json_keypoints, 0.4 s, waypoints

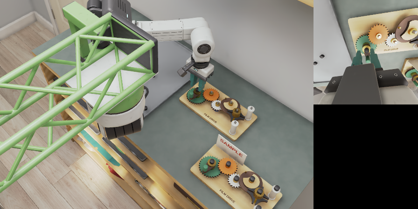R 754 63 913, 0 0 -100, 5 -100 0, 27. Base. Camera 50 -431 1916, 42 43 -80, 70 -71 -2
{"arm": {"points": [754.2, 63.2, 1033.3, 752.8, 86.3, 913.3, 755.3, 39.3, 913.4]}, "base": [0.0, 0.0, 0.000]}

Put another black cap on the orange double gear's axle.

{"arm": {"points": [730.9, 211.3, 1019.4, 729.5, 234.6, 899.3, 732.1, 187.7, 899.4]}, "base": [0.1, 0.0, 0.000]}
